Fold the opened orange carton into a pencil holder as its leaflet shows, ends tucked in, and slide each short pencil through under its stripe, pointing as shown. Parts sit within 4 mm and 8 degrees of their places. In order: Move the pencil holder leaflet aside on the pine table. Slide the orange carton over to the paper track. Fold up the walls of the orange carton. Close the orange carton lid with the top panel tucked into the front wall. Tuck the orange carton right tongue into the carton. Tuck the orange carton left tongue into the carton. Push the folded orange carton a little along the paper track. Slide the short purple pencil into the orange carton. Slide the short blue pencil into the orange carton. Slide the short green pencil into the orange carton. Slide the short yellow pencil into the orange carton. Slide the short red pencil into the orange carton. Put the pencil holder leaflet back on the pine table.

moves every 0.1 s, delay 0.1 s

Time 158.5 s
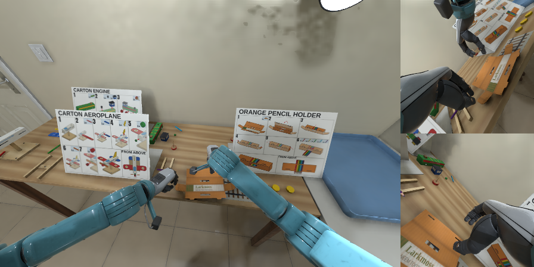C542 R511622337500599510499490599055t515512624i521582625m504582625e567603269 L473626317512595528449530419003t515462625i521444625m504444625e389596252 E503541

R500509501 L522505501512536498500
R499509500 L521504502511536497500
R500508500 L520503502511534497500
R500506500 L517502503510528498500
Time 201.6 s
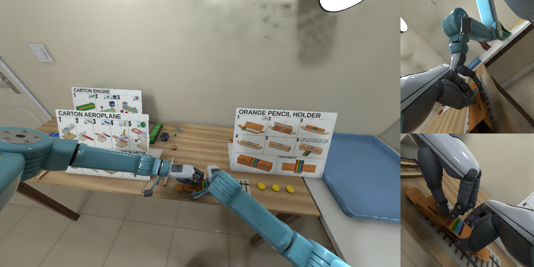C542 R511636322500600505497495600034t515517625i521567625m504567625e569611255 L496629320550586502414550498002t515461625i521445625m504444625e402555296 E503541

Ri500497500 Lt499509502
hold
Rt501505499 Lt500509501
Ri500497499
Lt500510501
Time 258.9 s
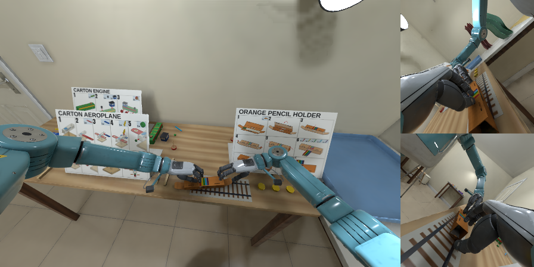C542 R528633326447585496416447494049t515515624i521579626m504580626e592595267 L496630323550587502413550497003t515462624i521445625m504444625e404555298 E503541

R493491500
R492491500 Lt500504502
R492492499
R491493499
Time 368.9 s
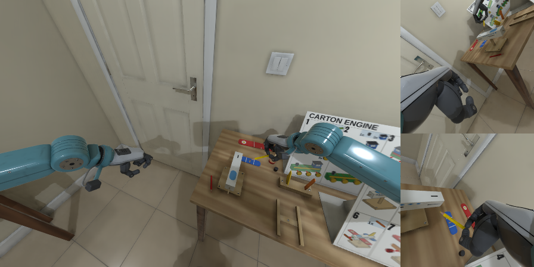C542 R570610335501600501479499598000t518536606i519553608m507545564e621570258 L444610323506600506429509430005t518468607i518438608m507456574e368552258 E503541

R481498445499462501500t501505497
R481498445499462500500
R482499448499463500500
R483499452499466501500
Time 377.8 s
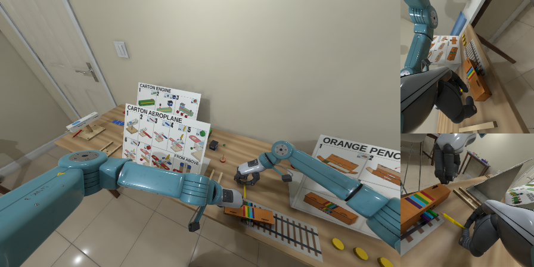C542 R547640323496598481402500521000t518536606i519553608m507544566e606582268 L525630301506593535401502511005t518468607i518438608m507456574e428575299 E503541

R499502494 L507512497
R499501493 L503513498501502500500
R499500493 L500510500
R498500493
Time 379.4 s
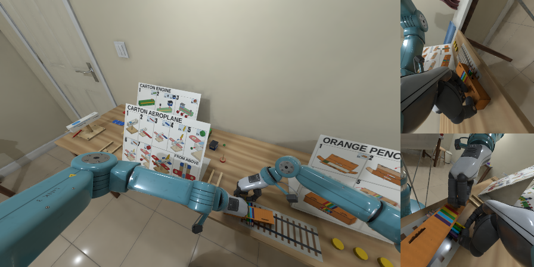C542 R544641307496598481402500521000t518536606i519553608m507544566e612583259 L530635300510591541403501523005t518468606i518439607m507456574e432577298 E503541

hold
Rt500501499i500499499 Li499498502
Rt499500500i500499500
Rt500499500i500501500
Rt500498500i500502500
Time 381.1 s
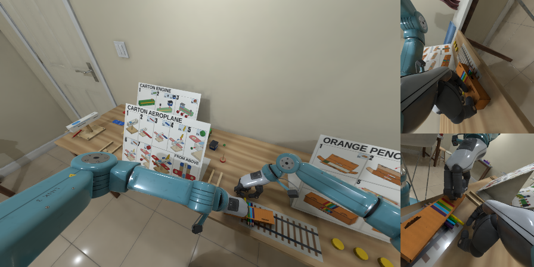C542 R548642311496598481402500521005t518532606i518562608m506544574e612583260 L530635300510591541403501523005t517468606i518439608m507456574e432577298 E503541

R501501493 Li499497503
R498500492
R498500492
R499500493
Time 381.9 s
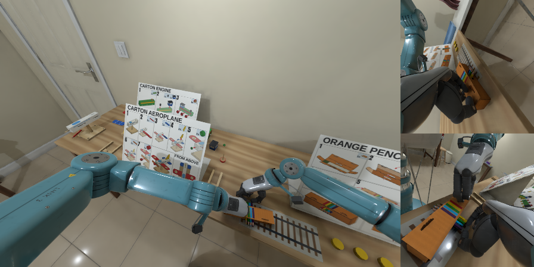C542 R548642306496598481402500521005t518532606i518562608m507544574e614582257 L530635300510591541403501523005t517467606i518438608m507456574e432577298 E503541

R502486508 L500485501i499497501
R502479507 L500477501i500501499
R501478505 L500479500i501502498
R500486502 L500486500
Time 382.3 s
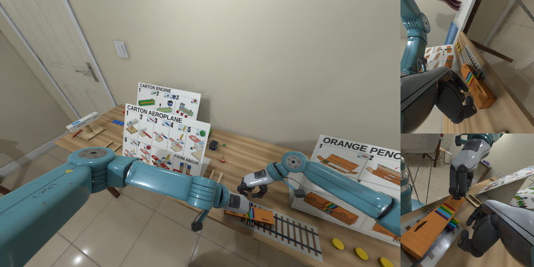C542 R548636309496598481402500521005t518532606i518562608m507544574e615580259 L529628300510591541403500523006t517467606i517436610m507456574e431574300 E503541

R500494500 L500494500i500502499
R500498500 Li500501499
hold
hold
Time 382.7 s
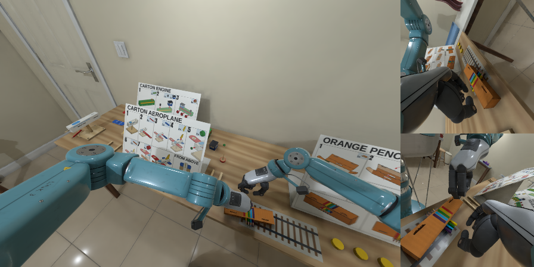C542 R548633309496598481402500521005t518532606i518562608m507544574e615579259 L529626300510591541403500523005t518467606i518438608m507456574e431572301 E503541

Lt500501500
L498499500500499500500
R500497500 L490495503496496500500
R500493500 L480490506492491499500
R500490500 L469484510487486498500e468488498
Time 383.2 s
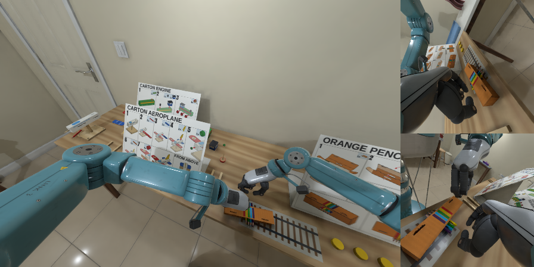C542 R548632309496598481402500521005t518532606i518562608m507544574e615579259 L526624300508592538402501519006t517468606i518438608m507456574e430571301 E503541

R500488499 L460481512483483498500
R501485499 L453478515480480497500
R501484499 L448479516478478497500
R502483498501501500500 L446482516482480497500
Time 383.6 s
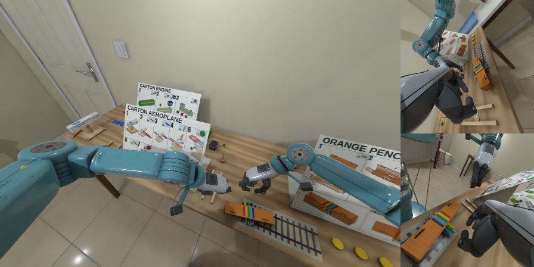C542 R549627309496598481402500521005t518532606i518562608m507544574e616577259 L509617305505599515401506492006t517468606i518438608m507456574e413566299 E503541

R504482495502503500500 L446486514489483498500
R507483493504507500500 L446491513495485499500
R508485491505511500500 L447494513498487500500e459485471
R509486490507512499500 L447496513499488500500
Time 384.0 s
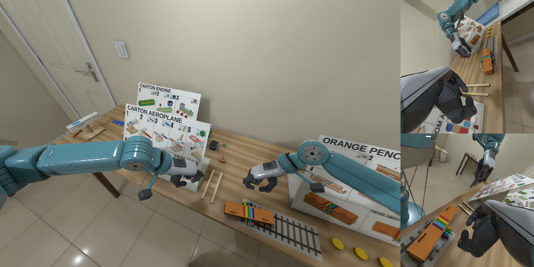C542 R551620307495599486404499528005t518532606i518562608m507544574e620573256 L487611310506600502406506467006t517468606i518438608m507456574e392561289 E503541

R509487488507511499500 L447497513500488500500
R508487489506510500500 L446497512500488500500
R507489490505509500500 L447498512500489500500
R507491491504508500500 L449498512500489500500
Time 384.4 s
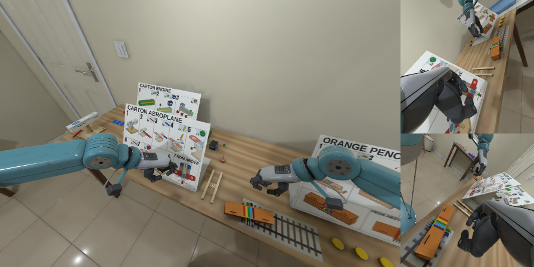C542 R554614303495600496410497543005t518532606i518562608m507544574e627566246 L464609316506600503413507451006t517468606i518438608m507456574e377555274 E503541

R506492493504507500500 L451498512500489500500
R505493494504506499500 L459498510500491500500
R504495495503504499500 L469498507500493500500
R503498497501502500500 L482499504500496501500
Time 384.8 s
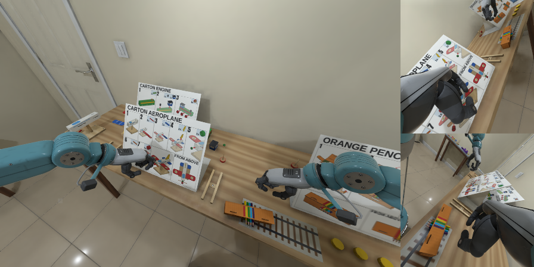C542 R556611300496600502414495551005t518532606i518562608m507544574e631560239 L446609320506600504421507440006t517468606i518438608m507456574e369551260 E503541

R501499499
hold
hold
hold
B500502500
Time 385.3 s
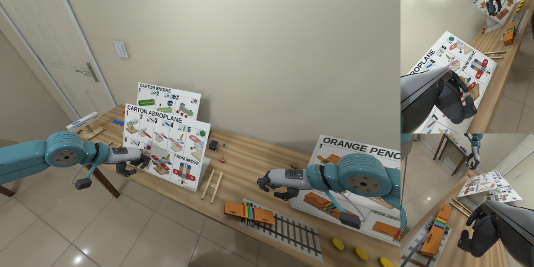C542 R557610300495600503415495552005t518532606i518562608m507544574e631558238 L443608321505600504422507438006t517468606i518438608m507456574e368550258 E503541

B501506500
B503511499
B505517498
B506523497
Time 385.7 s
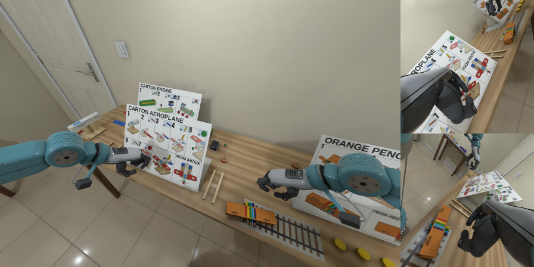C542 R557610300495600503415495552005t518532606i518562608m507544574e631558238 L443608321505600504422507438006t517468606i518438608m507456574e368550258 E503541

B507529497
B508534497
B510539496
B511543495
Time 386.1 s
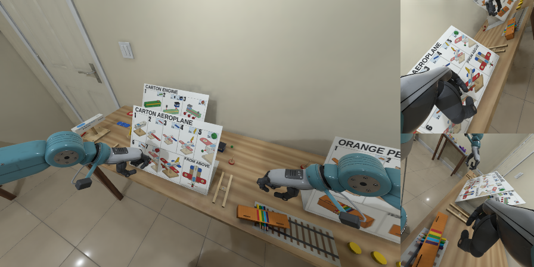C542 R557610300495600503415495552005t518532606i518562608m507544574e631558238 L443608321505600504422507438006t517468606i518438608m507456574e368550258 E503541

B512548495
B513552495
B514556494
B515559493
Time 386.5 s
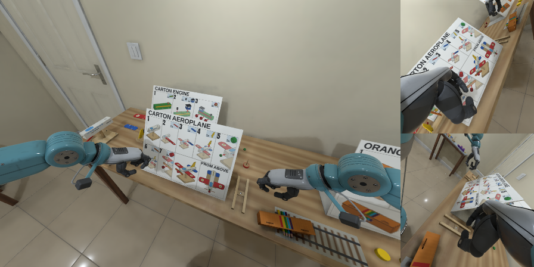C542 R557610300495600503415495552005t518532606i518562608m507544574e631558238 L443608321505600504422507438006t517468606i518438608m507456574e368550258 E503541

B516562493
B517565493
B517567493
B517569493
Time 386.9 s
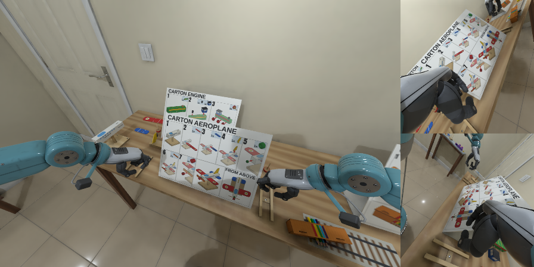C542 R557610300495600503415495552005t518532606i518562608m507544574e631558238 L443608321505600504422507438006t517468606i518438608m507456574e368550258 E503541

B517570493
B518570493
B518570493
B518570493
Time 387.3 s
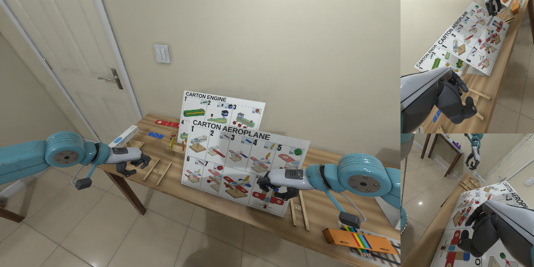C542 R557610300495600503415495552005t518532606i518562608m507544574e631558238 L443608321505600504422507438006t517468606i518438608m507456574e368550258 E503541

B518570492
B517568493
B516566493
B516564493
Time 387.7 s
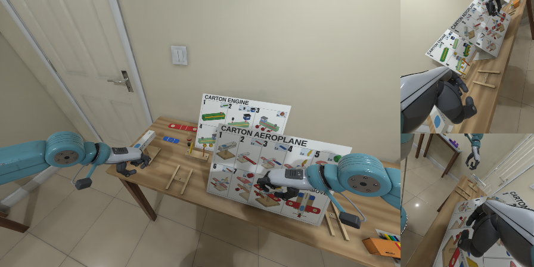C542 R557610300495600503415495552005t518532606i518562608m507544574e631558238 L443609321505600504422507438006t517468606i518438608m507456574e368550258 E503541

B516561493
B515558494
B514554495
B513550495
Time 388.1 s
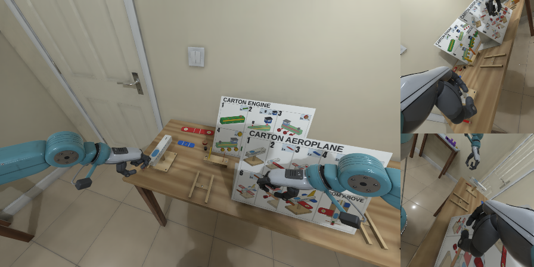C542 R557610300495600503415495552005t518532606i518562608m507544574e631558238 L443609321505600504422507438006t517468606i518438608m507456574e368550258 E503541

B511546495
B510542495
B509537496
B508531497
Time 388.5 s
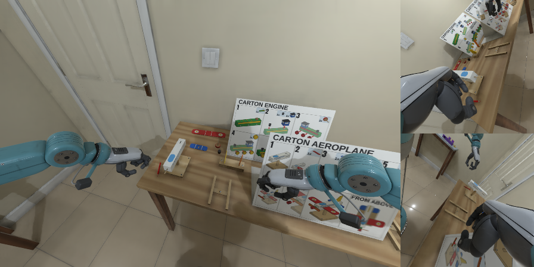C542 R557610300495600503415495552005t518532606i518562608m507544574e631558238 L443609321505600504422507438006t517468606i518438608m507456574e368550258 E503541

B507526498
L501500500 B505520498
B503514498
B502509499
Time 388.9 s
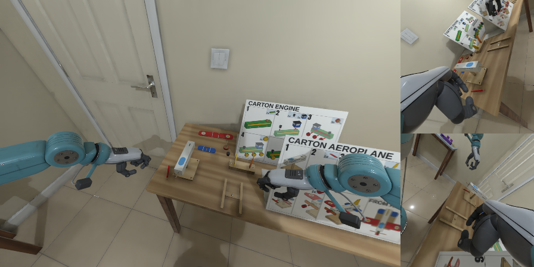C542 R557610300495600503415495552005t518532606i518562608m507544574e632558238 L443609321505600504422507438006t517468606i518438608m507456574e368550258 E503541

hold
hold
hold
hold
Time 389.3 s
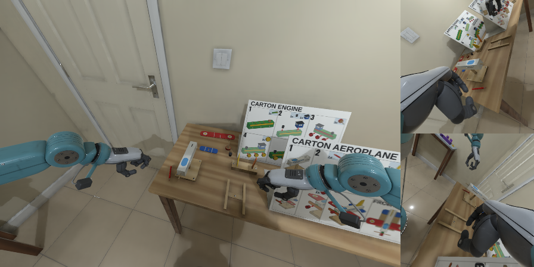C542 R557610300495600503415495552005t518532606i518562608m507544574e631558238 L443609321505600504422507438006t517468606i518438608m507456574e368550258 E503541

hold
L500501502500501500500
L504502509498506500500
L509504519496512500500
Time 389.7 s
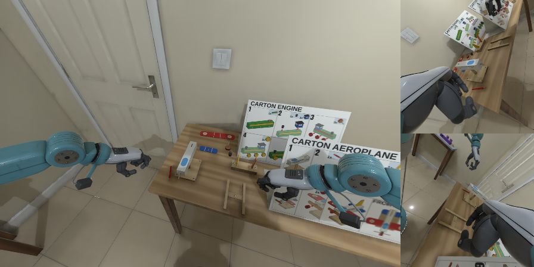C542 R557610300495600503415495552005t518532606i518562608m507544574e631558238 L443609321505600504422507438006t517468606i518438608m507456574e368550258 E503541

L514507531494518500500
L518508538493523500500
L520509542493526500500
L521510542493527500500
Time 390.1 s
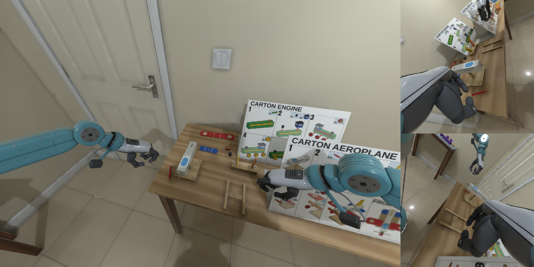C542 R557610300495600503415495552005t518532606i518562608m507544574e631558238 L448611332505600495409502458006t517468606i518438608m507456574e377554273 E503541

L520512539493524500500
L519515534495520500500
L517520526497513500500
L514525520
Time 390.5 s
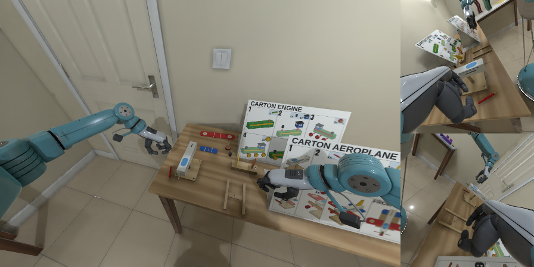C542 R557610300495600503415495552005t518532606i518562608m507544574e631558238 L457616348502599483400501492006t517468606i518438608m507456574e400560294 E503541

L510525515
L507521510
L505514506
L503507504
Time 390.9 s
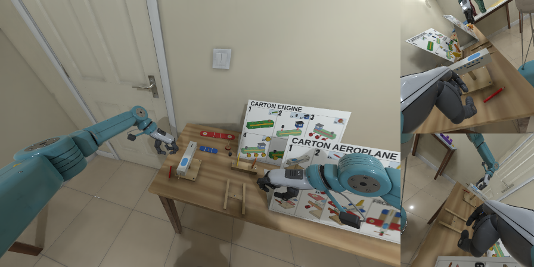C542 R557610300495600503415495552005t518532606i518562608m507544574e631558238 L462626354501598482400501497006t517468606i518438608m507456574e415565300 E503541

L501503502
hold
hold
hold
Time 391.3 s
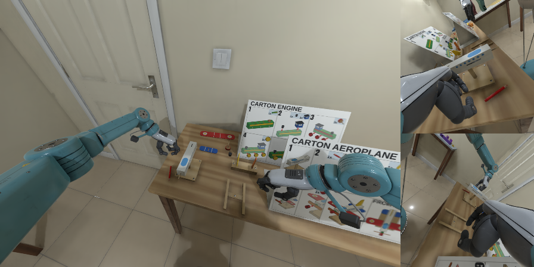C542 R557610300495600503415495552005t518532606i518562608m507544574e631558238 L463628355501598483400501497006t517468606i518438608m507456574e418565300 E503541

L500507492
L500514485e482505492
L500522482e484509491
L501526486500499500500e492511492
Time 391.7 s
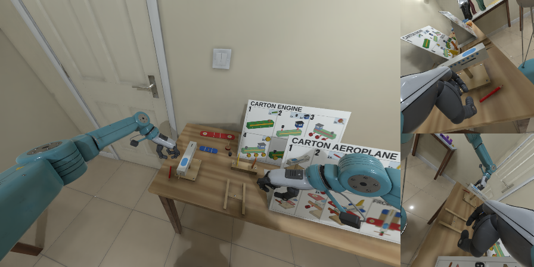C542 R557610300495600503415495552005t518532606i518562608m507544574e631558238 L462631351501599483400500496006t517468606i518438608m507456574e414566299 E503541

L501526492
L500521497
L500518499
L500515500
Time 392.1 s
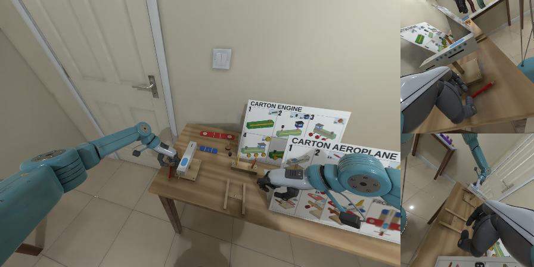C542 R557610300495600503415495552005t518532606i518562608m507544574e631558238 L463641348501598482400500496006t517468606i518438608m507456574e413571297 E503541

L501510500
hold
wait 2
Lt500495500i500505500
hold
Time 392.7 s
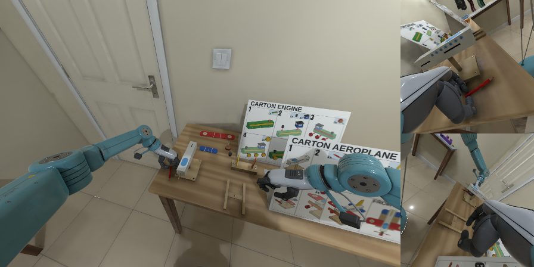C542 R557610300495600503415495552005t518532606i518562608m507544574e631558238 L463645348501598483400500496006t518468606i518438608m507456574e416573296 E503541

Li501505500
Li501505500
Li501505500
Lt500501500i500502500
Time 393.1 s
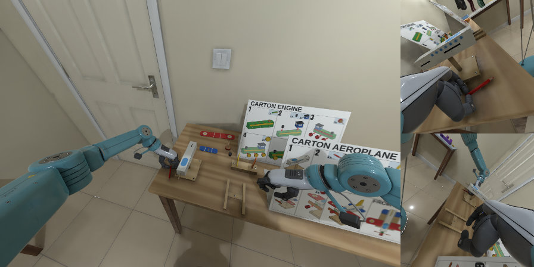C542 R557610300495600503415495552005t518532606i518562608m507544574e631558238 L463645348501598483400500496000t518463606i519444608m507456574e416573296 E503541

Lt500501499i500501499
Lt500499498i500502498m500500498
L499499500m500500497
L500496500t500497499i500503499m500500497
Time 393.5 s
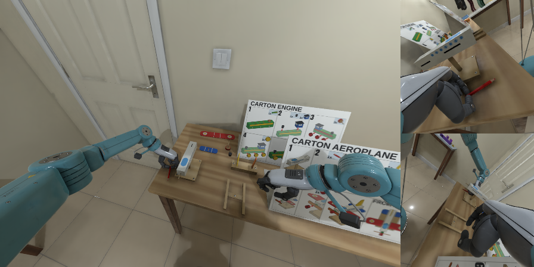C542 R557610300495600503415495552005t518532606i518562608m507544574e631558238 L463645348501598483400500496000t518464606i519446607m507456573e416573296 E503541

L500492500t501497499m500500497
L500488500t501496499i501503499m500500497
L500483500m500500497
L500477500t500498499i500502499m500500497
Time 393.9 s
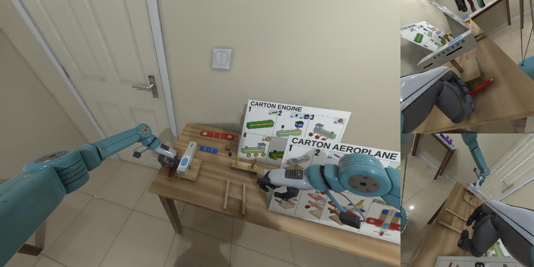C542 R557610300495600503415495552005t518532606i518562608m507544574e631558238 L463642348501598483400500495000t518463606i519446608m507456569e414572296 E503541

L499475500
L500476500
L500483500
L501491500
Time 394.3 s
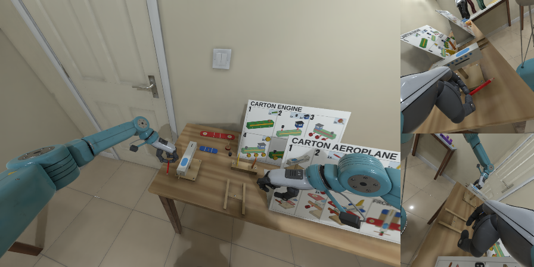C542 R557610300495600503415495552005t518532606i518562608m507544574e631558238 L463632348501599483400500496000t518463606i519446608m507456567e409568296 E503541

L500497500
hold
hold
L500500500
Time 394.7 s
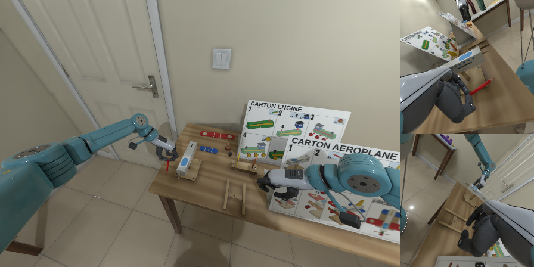C542 R557610300495600503415495552005t518532606i518562608m507544574e631558238 L463630348501598483400500496000t518463606i519446608m507456567e409567296 E503541

hold
L500498499
L497490496e491492499
L494479492
L489467486
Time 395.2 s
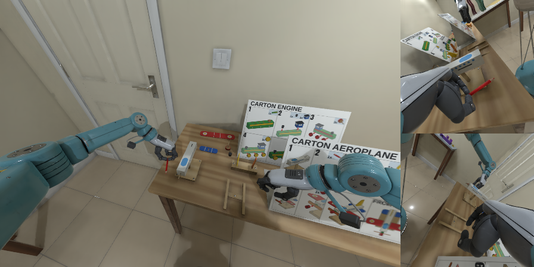C542 R557610300495600503415495552005t518532606i518562608m507544574e631558238 L462627347501598483400500496000t518463606i519446608m507456567e407566296 E503541

L485461481500498500500
L479467475503488501500
L475476469507478501500t500497499i500503498
L472482464509472500500i501504498m500500499
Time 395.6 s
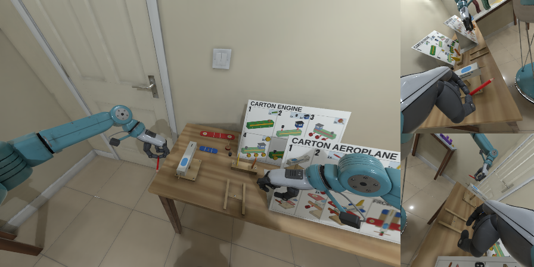C542 R557610300495600503415495552005t518532606i518562608m507544574e631558238 L455613338501599486401499484000t518463606i519446608m507456567e392559289 E503541

L471485461509470499500t501496499m500499498
L474488463507473499500t501496498m500500497
L480491470506479499500t501495498i501505497m500499497
L488494481504487500500
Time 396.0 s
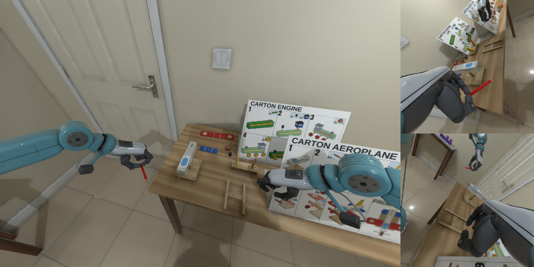C542 R557610300495600503415495552005t518532606i518562608m507544574e631558238 L443607324504600501415504447000t518463606i519447608m507455564e371551265 E503541

L495498492501494500500t500494498i501506497
hold
Lt500496499i500504498
Lt500498499i500503498m500501501
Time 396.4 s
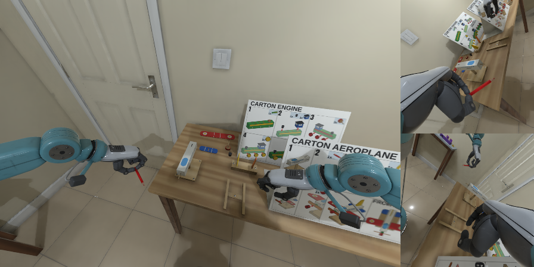C542 R557610300495600503415495552005t518532606i518562608m507544574e631558238 L441606321504600503420505440000t518463606i519447608m507455563e368549257 E503541

Lm500501502 B500499500
Lm500501503 B499497500
B498492500
B497486500
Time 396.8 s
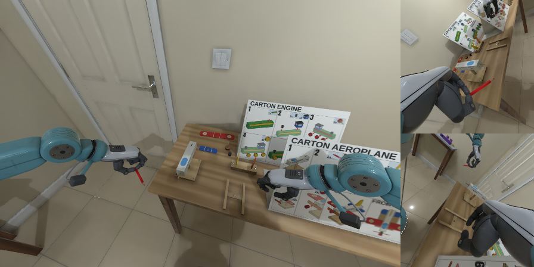C542 R557610300495600503415495552005t518532606i518562608m507544574e631558238 L441606321504600503420505440000t518463606i519447608m507456565e367549257 E503541

L501499500 B496481500
B495476501
B494471501
B493466501
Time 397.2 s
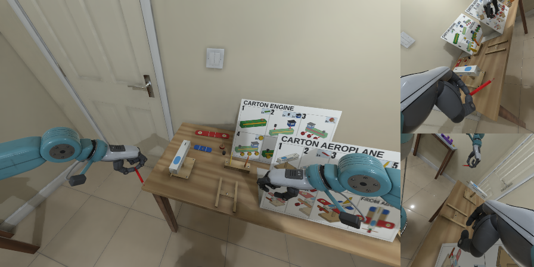C542 R557610300495600503415495552005t518532606i518562608m507544574e630558238 L441606321504600503420505440000t518463606i519447608m507456566e366549258 E503541

B492461500
B491457501
B490453501
B489449501
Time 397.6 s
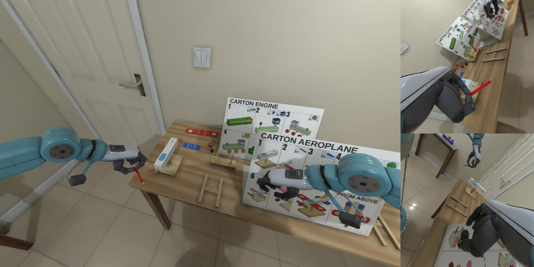C542 R557610300495600503415495552005t518532606i518562608m507544574e629558238 L441606321504600503420505440000t518463606i519447608m507456566e365549258 E503541

B488445501
B488441501
B488439501
B487436501
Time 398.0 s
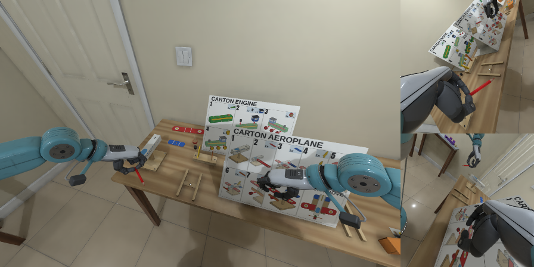C542 R557610300495600503415495552005t518532606i518562608m507544574e628558239 L441606321504600503420505440000t518463606i519447608m507456566e364549258 E503541

B486434501
B485432502
B485430502
B485429501
